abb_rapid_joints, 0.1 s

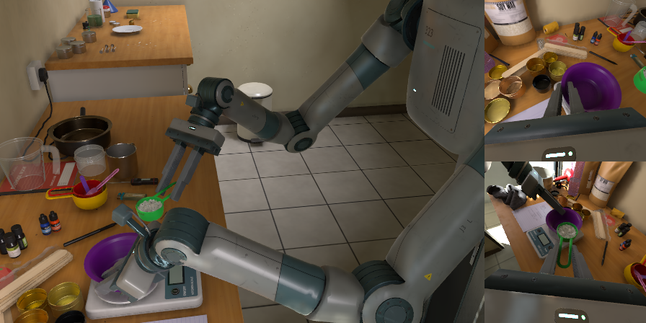R joints 32 13 -23 106 -139 82 -13, 692 -36 901, 49 56 -67, 76 -65 0, 30. L joints 37 13 -16 82 -144 71 -3, 814 155 837, 59 -40 -70, -39 -90 19, 15. Torso joints 709. Camera 643 779 1450, -12 -85 -51, -99 14 0
T_ROB_R: MoveAbsJ [32.4,12.9,-23.0,106.2,-138.8,82.1,-12.6], vmax, fine, tool0;
T_ROB_R: g_MoveTo 30.4;
T_ROB_L: MoveAbsJ [36.8,13.0,-15.6,82.3,-143.7,71.2,-3.2], vmax, fine, tool0;
T_ROB_L: g_MoveTo 15.3;
Set_torso [709.1];

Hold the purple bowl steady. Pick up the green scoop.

T_ROB_R: MoveAbsJ [32.8,12.9,-23.5,105.5,-138.7,81.5,-13.9], vmax, fine, tool0;
T_ROB_R: g_MoveTo 0.1;
T_ROB_L: MoveAbsJ [36.8,13.0,-15.7,82.3,-143.8,71.2,-3.2], vmax, fine, tool0;
T_ROB_L: g_MoveTo 11.9;
